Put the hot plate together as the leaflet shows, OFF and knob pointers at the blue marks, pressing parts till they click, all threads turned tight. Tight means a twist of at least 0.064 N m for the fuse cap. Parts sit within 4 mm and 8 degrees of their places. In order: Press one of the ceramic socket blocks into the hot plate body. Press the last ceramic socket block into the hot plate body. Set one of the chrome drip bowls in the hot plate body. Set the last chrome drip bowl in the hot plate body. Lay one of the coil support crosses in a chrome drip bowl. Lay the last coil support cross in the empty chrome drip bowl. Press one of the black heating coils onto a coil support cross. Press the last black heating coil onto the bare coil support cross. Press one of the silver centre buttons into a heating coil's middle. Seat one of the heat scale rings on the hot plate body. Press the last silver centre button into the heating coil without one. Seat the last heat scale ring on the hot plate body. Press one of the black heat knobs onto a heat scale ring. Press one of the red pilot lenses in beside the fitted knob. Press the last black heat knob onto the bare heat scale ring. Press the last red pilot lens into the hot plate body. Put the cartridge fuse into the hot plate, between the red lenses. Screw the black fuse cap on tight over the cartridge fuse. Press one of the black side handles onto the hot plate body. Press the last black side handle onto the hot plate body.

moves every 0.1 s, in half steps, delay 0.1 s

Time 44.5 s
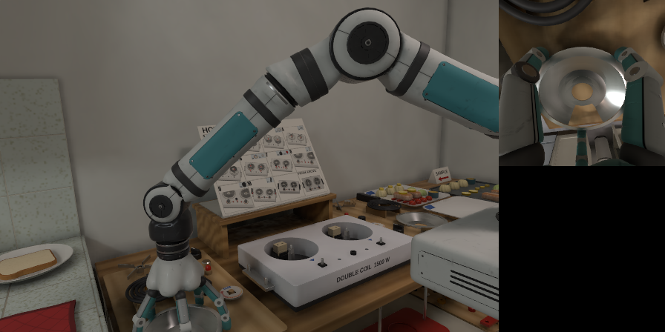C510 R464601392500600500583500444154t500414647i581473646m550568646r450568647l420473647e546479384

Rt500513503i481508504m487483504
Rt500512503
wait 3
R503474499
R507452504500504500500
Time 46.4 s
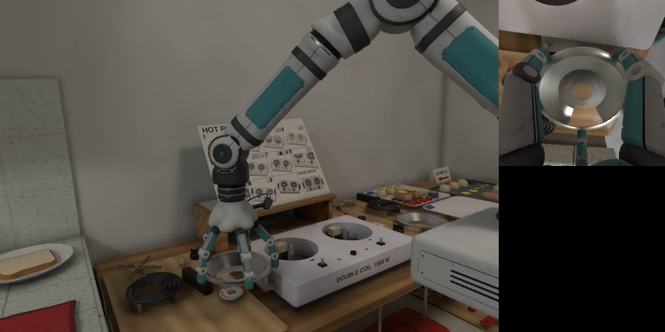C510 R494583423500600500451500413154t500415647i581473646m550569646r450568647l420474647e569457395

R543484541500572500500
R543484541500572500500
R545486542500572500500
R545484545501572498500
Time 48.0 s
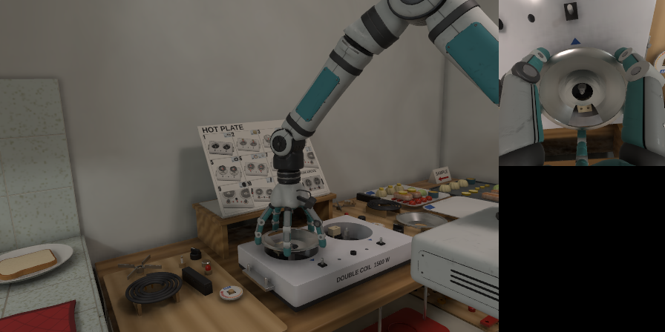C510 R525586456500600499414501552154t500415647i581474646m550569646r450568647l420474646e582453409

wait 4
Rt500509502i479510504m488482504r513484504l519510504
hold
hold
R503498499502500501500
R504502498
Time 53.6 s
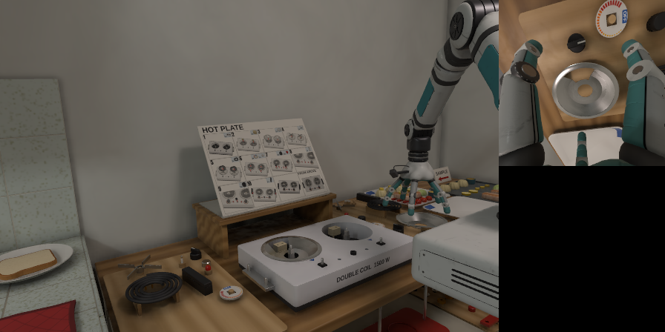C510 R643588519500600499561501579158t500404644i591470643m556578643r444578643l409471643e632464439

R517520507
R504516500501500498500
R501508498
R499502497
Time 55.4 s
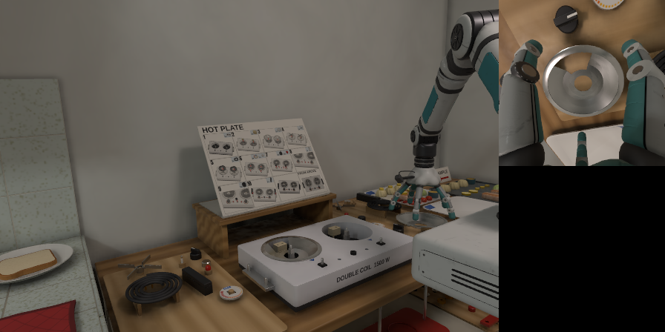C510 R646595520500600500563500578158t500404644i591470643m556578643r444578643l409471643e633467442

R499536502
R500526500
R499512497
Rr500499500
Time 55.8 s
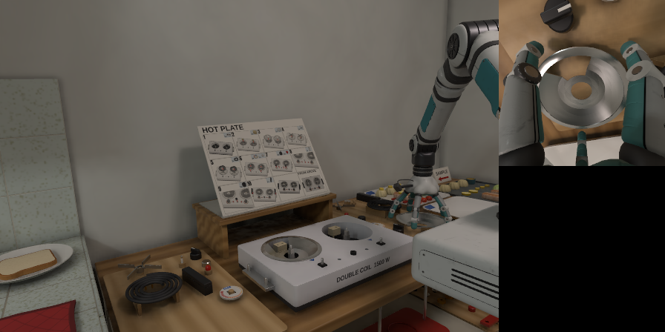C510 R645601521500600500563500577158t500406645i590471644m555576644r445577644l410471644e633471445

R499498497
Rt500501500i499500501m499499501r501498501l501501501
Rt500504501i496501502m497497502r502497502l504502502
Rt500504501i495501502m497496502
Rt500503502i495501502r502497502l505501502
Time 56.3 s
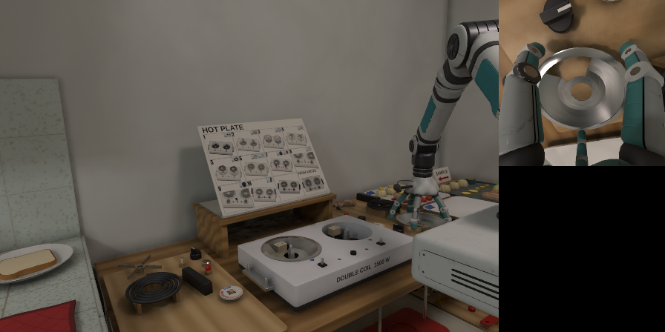C510 R645601521500600500563500577158t500409646i587472646m553574646r446574646l413472646e633471445

Rt500502501m498497501r502497501l503501501
Ri495502501m497495501r503496501l505502501
Rt500503500i495502500m497495500r503496500l505502500
Rm497496500r503496500l505501500
Rt500504500i501500500m500501500r500501500l499500500
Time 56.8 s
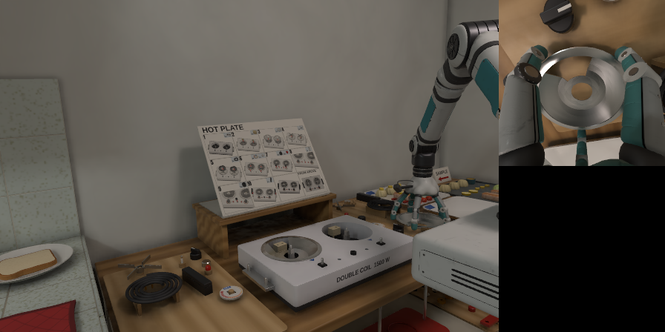C510 R645601521500600500563500577157t500413646i582473646m551569646r449569646l418473646e633471445

Rt500502501i496501502m497496502r502497502l504502502
Rt500506502i488504503m492490503r507491503l512504503
Rt500510503i482506504m488483504r512484504l519506504
Rt500512503i481507504m487482504r512483504l519507504
Rm488483504r511485504
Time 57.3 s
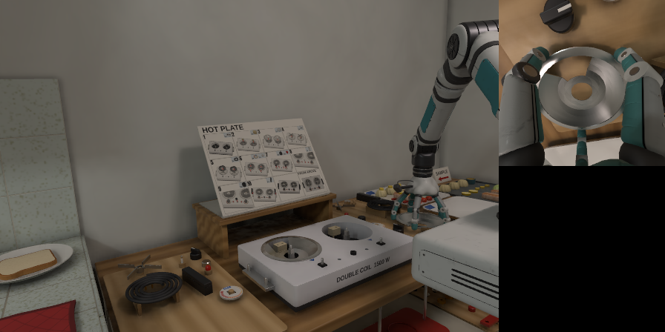C510 R645601521500600500563500577154t500414647i581473647m550568647r450568647l419473647e633471445

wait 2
R501474498
R494452494500502500500
R462448478500516500500
R427456459500534500500
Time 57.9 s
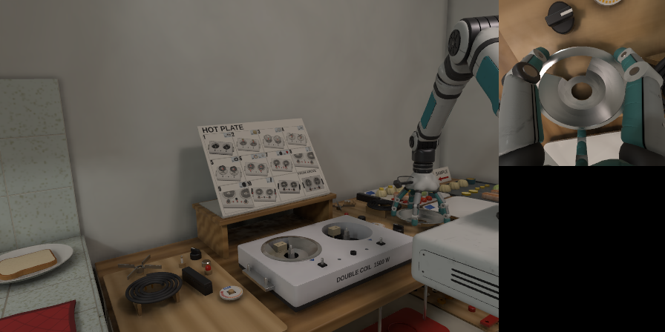C510 R644595520500600500565500576154t500414647i581473647m550568647r450568647l419473647e631466441

R407462450500548500500
R401466447500556500500
R402470445499564502500
R402472445499570502500
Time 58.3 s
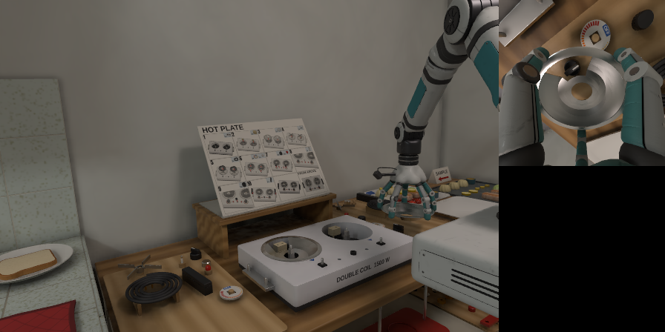C510 R623587509501600500589499545154t500414647i581473647m550568647r450568647l419473647e621456431

R402472445499572502500
R402472445499572502500i482508504r512485504l518509504
R404474446500572500500
R403476448500572500500
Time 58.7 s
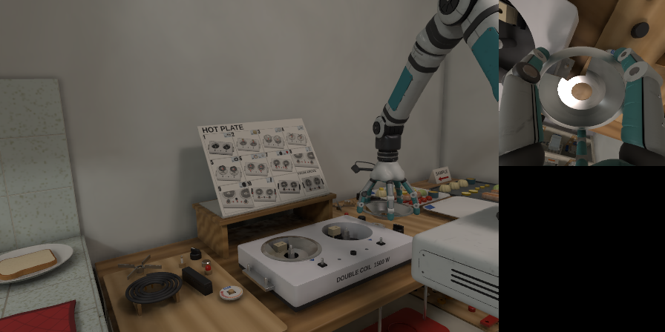C510 R601581497500600500600500491154t500415647i581474647m550568647r450568647l419474647e613449421

R401480447499568502500
R402486445499562502500
R411498450499550502500
R425510458499538502500
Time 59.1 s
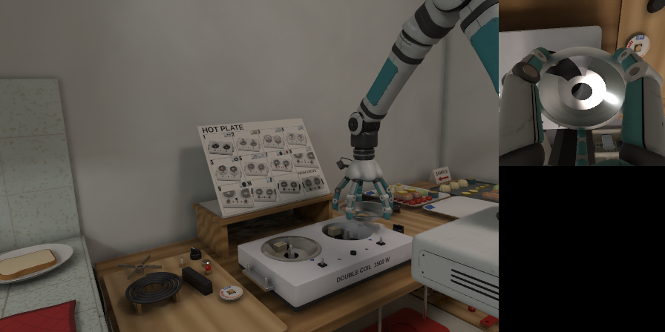C510 R579578485501600500583500445154t500415647i581474647m550568647r450569647l419474647e606447415

R452524472499524502500
R478532487499512502500
R493528496499506502500
R500518500
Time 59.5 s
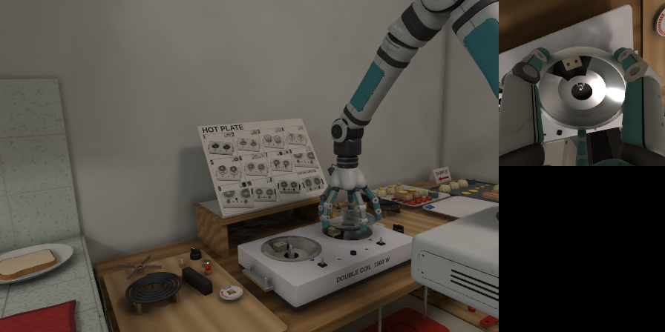C510 R569584480500600499573499432154t500415647i581474647m550568647r450569647l419474647e601449417

R504508498
hold
hold
hold
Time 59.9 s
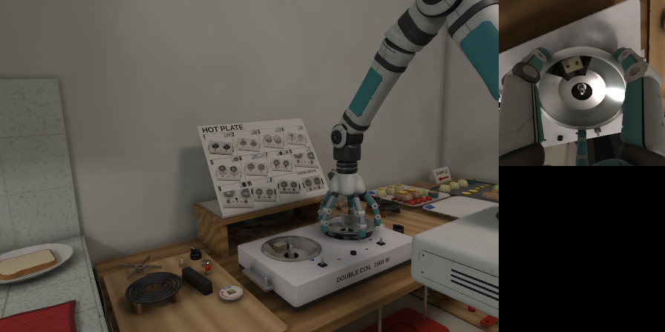C510 R569586480500600499573500432154t500415647i581474647m550568647r450569647l419474647e601449417

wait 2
R502498501i482509504m487484504r511484504l518508504
R503498502
R504498500
hold
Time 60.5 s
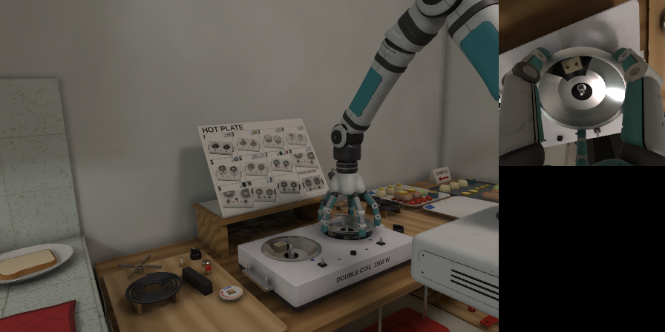C510 R570586481500600499573500432154t500415647i581474647m550569647r450568647l419474647e601450418

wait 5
R501500498
R500504500r512485504l518509504
R500506500
R502506501
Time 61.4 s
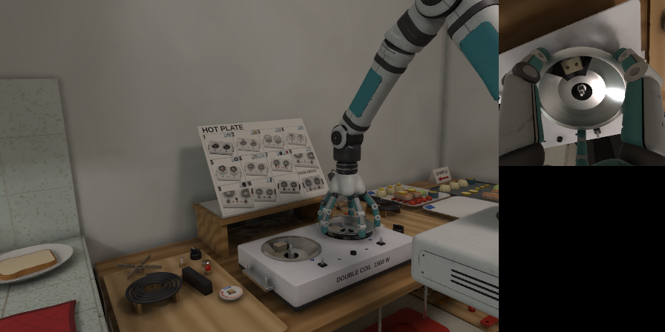C510 R569587481500600499573500432154t500415647i581474647m550569647r450569647l419474647e601450418

R503506499
R504504498
R502504497
R501504498
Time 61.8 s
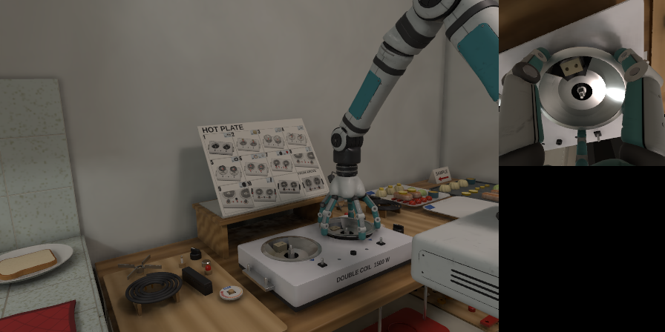C510 R569589480500600499573500432154t500415647i581474647m550569647r450569647l419474647e600451419

R503504499
hold
R503498499
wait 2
Rt500505501i491504502m494491502r506493502l509505502
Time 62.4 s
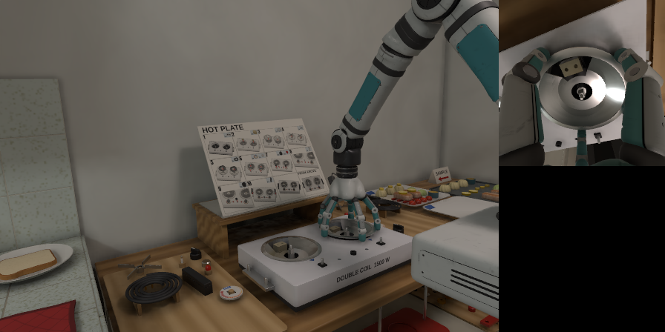C510 R570589481500600499573500432157t500414647i582474647m551570646r449570647l418474647e600451419

Rt500499500i500500501m500500501r500500501l500500501
Ri501500500m500501500r499500500l499500500
Rt500499500r500500501
Ri501500500m500500501l499500500
Rt500499500m501500500r500501500
Rt500496499i505498499m503504499r498504498l495498499
Rt500495499m503504499r497504498l496498499
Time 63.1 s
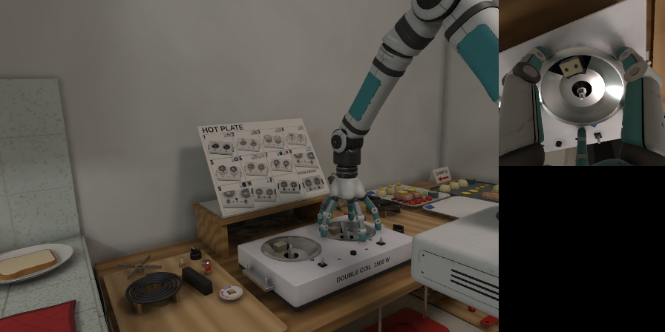C510 R570589481500600499573500432158t500412647i584474647m551571647r449571647l416473646e600451419

hold
hold
hold
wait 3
R503480499t500506501i496501501m497496501r501498501l503501501
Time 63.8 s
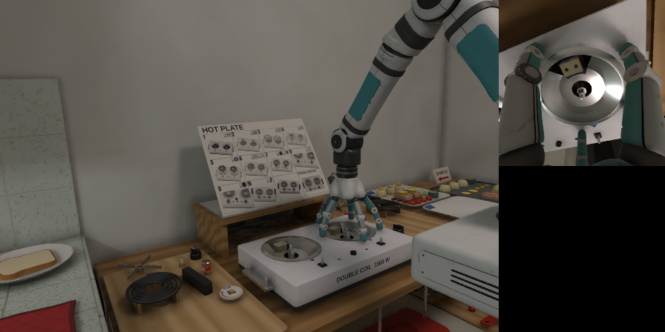C510 R570589481500600499573500432158t500408646i588472646m554575646r446574645l413472646e600451419

R503458499t500509501i492502501m495493501r503496501l506502501
R501448498t500511500i490503501m494491501r505493501l509503501
R501448498t500509499i490503500m494492500r506491500l510503500
R503458499t500508500i490503500m494492500r506491500l510503500
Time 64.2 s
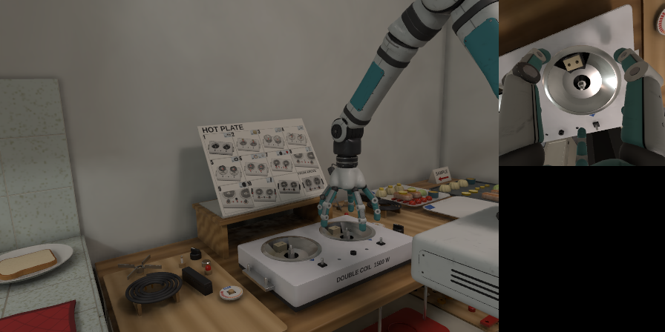C510 R569579481500600500573500432146t500420647i577475647m547565647r451567647l422475647e603447414

R503470499t500506500i490503500m494491500r506492500l510503500
R503484499t500505500i490503500m494491500r506492500l510504500
Rt500505500i489504500m493491500r507491500l511504500
Rt500506500i489504500m493491500r507491500l511504500
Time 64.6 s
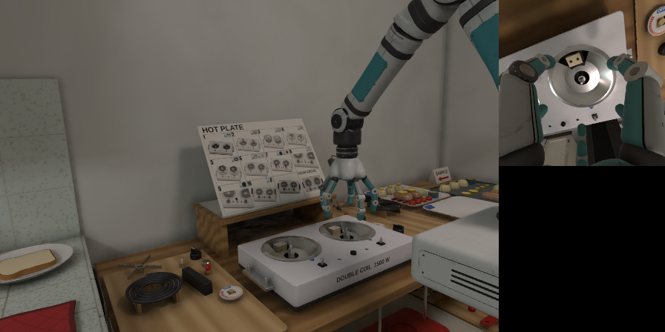C510 R570575481500600500573500432124t500427647i565479647m540555647r459557647l434479647e604446412

Rt500507500i489504500m493491500r507491500l511503500
Rt500508500i489503500m493491500r507491500l511503500
Rt500509500i489503500m493490500r507490500l511504500 B500495500
Rt500509500i489503500m493490500r507490500l511504500 B501485500
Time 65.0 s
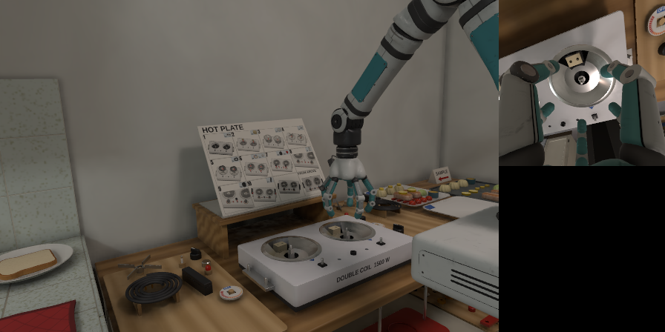C510 R570575481500600500573500432097t500438647i550483647m531543647r468544647l449483647e605446412

Rt500509500i489504500m493490500r507490500l511504500 B501473500
Rt500509500i489504500m493490500r507490500l512504500 B501462500
Rt500509500i488504500m493490500r507490500l512504500 B502453500
Rt500510500i488504500m493491500r507490500l512504500 B503446500
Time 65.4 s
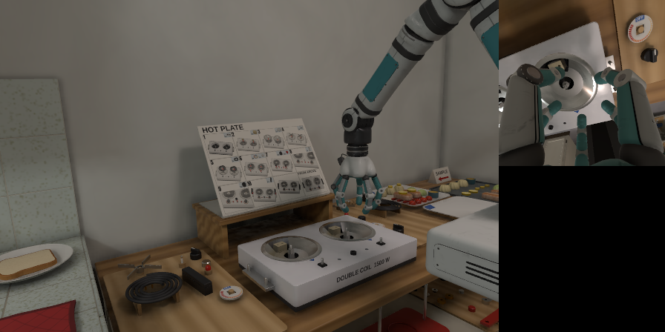C510 R584575489500600499573500432073t500448647i539487647m523532647r475534647l461487647e618446420

Rt500511500i495502500m497495500r506492500l505501500 B503441500
Rt500511500i495502500m497496500r503496500l505501500 B502438500
Rt500511500r502497500l503501500 B502437500
Rt500503499i497501499m498498499l502501499 B502439500
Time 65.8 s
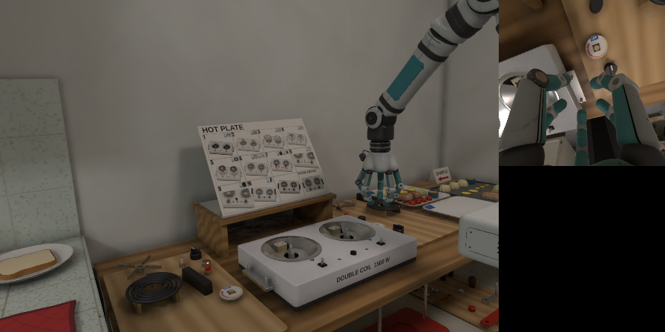C510 R607575504500600499573500432054t500461647i532490647m519526647r480527647l468489647e641446435

Rt500503499i492502498m496494498r505494498l508503498 B502444500
Rt500502500i499500500m500500499r501500500l501500500 B502451500
Rt500504500m501501500 B502459500
Ri503499501r498502501 B501469500
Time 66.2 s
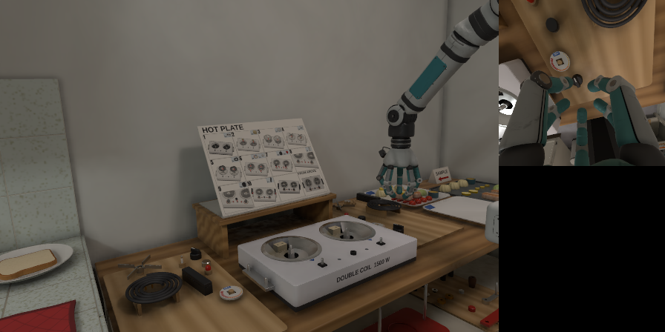C510 R626575516500600499573500432048t500465646i528491646m518525646r482525646l471491646e660446447

Rt500501500i499501499m499498500r501498499l502501499 B501481500
R498498496t500504499i492503497m495493498r505493497l508503497 B500492500
Rt500502500i501500500m500501500r499501500l499500500
Rt500503499i497501499m498498499r501498499l503501499
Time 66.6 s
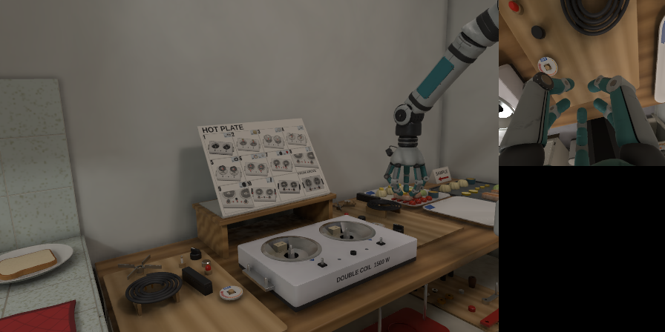C510 R630575518500600499573500432041t500469646i525492645m516522645r484522645l475492645e665446449

Rt500499501i505498502m503504502r497504502l495498502
Rt500499501m502503501
hold
hold
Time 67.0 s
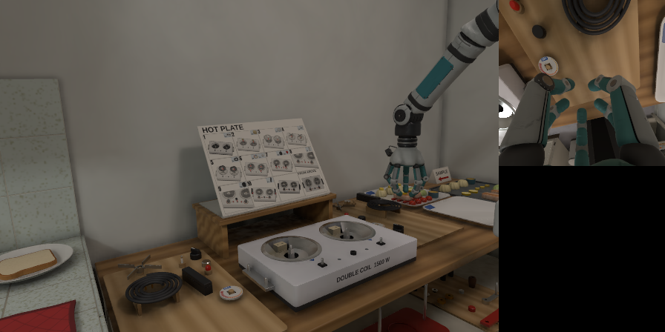C510 R630575518500600499573500432047t500468647i530490647m518526646r482525647l470490647e665446449

hold
R488504516500488500500
R473508538500474500500
R459512557500456500500
R453516568500440500500
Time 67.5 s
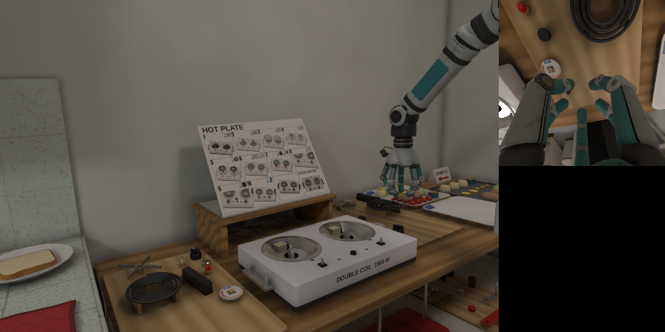C510 R626577524500600499582499443048t500468647i530490647m518526646r482525647l470490647e661450456

R451516568502430501500
R454514563501428503500
R458512559501428503500
R459512557502426501500
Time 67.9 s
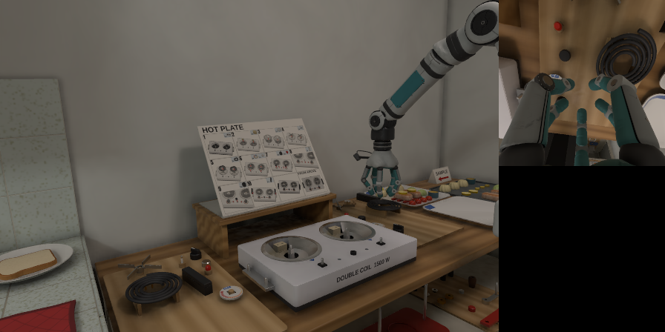C510 R614581541500600499600500500048t500468647i530490647m518526646r482525647l470490647e654461467

R460512556502426501500
R460514556502428501500
R459514557502428501500
R458514559502426501500
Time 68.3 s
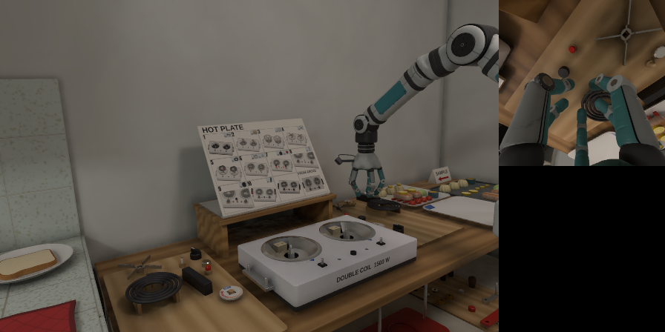C510 R605584552501600500588500547048t500468647i530490647m518526646r482525647l470490647e648472476

R457516561502426501500
R456518563500430500500
R458518559500442500500
R461518554501452503500
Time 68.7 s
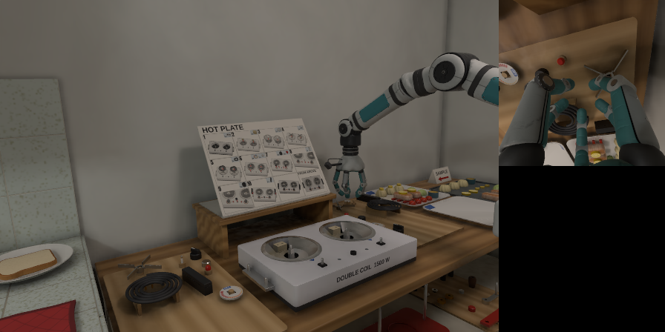C510 R595588566501600499551500586048t500468647i530490647m518526646r482525647l470490647e641491484

R469518545501464503500
R479522532502478501500
R487524518502490501500
R496520507502496501500
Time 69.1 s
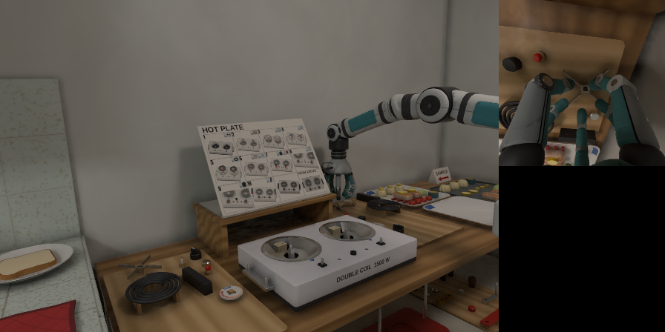C510 R589593575501600499529500596048t500468647i530490647m518526646r482525647l470490647e638510489

R502514501
hold
hold
hold
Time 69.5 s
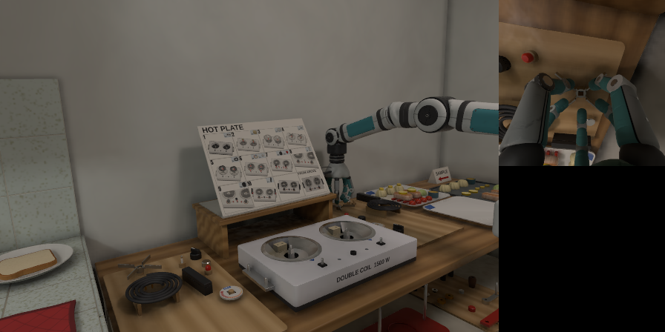C510 R588596575500600500528500596048t500468647i530490647m518526646r482525647l470490647e638511489

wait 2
R504498498
hold
R504496498
hold
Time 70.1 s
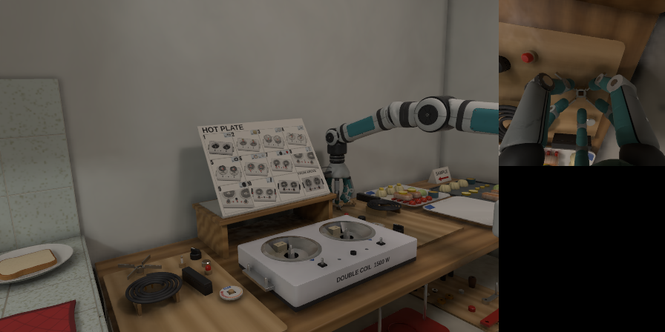C510 R588596575500600500528500596048t500468647i530490647m518526646r482525647l470490647e638511489

hold
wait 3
R503518495
R503536495t500502500i499500500m499499500r501499500l502501500
R505538496500502500500t500503499i496501499m498497499r503496499l504501499
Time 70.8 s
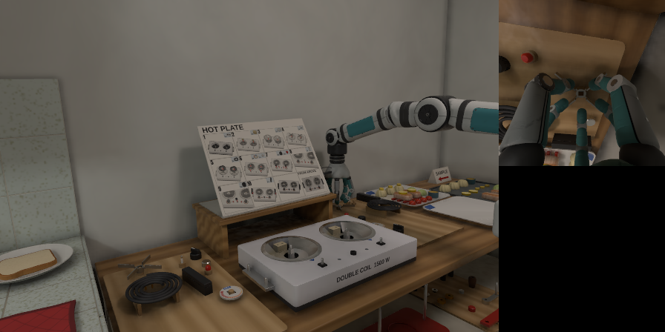C510 R588599575500600500528500596048t500468647i530490647m518526646r482525647l470490647e638512489

R503526499t500506498i490503497m495492497r506492497l509503497
R503512499t500501500i498501500m500499500r501499500l502501500
Rt500499501i502499501r498502501l498500501
hold
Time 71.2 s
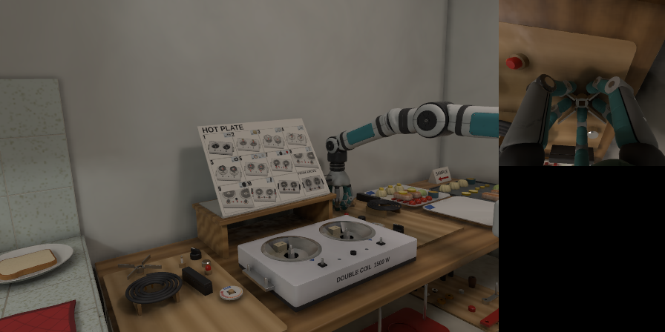C510 R588604575500600500529500596040t500471646i526492646m517523646r484522646l474492646e638515489

Rt500500501i499500501m500500501r500499501l500500501
Rt500505500i495502500m498497500r503496500l504501500
Rl505501500
Rt500506500i494502500m497496500r504495500l505502500
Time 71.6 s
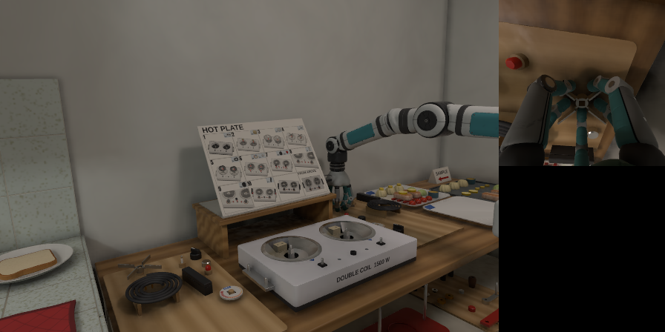C510 R588604575500600500529500596038t500473647i525492647m516522646r484521647l475492647e638515489

Rt500505500i495502500r503496500l505502500
Rt500505500i495502500m497497501r500500499l505502500
Rt500506500i494503499m497496500r500500499l506502500
Rt500506500i494503499m497496500l506502500
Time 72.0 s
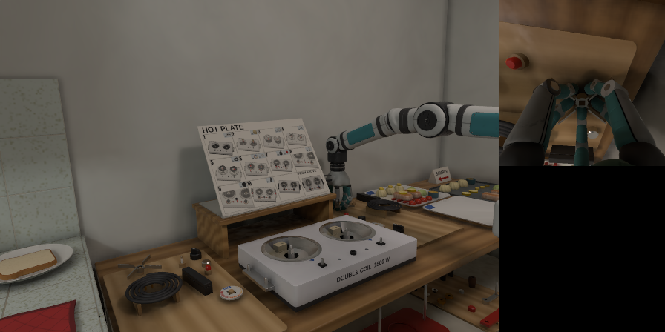C510 R588604575500600500529500596030t500479647i519493647m514519647r485520647l480494647e638515489

Rt500506500i494503500m497495500l506502500
Rt500506500i495502500m497495500l506502500
Rt500506499i495502499m498497499l501500499
Rt500507499i494503499m499500499
